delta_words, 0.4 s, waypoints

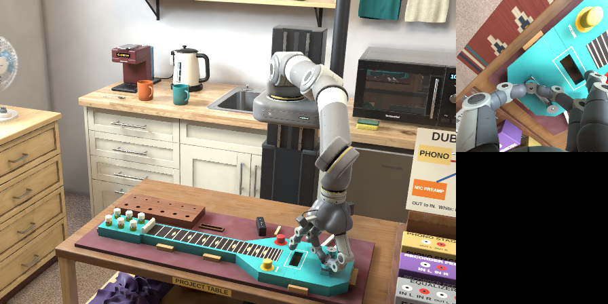R 264 736 1190, 0 100 0, -47 0 88, 17, tips 0 -22 158, 30 106 171, 0 18 160, -30 114 166. Base. Camera 809, 1 35 94, 100 -2 0

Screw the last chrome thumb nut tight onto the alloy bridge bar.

R right 2 near 1 cw 46 close 15t500502499i500500500m500495498r500500500 B500500500
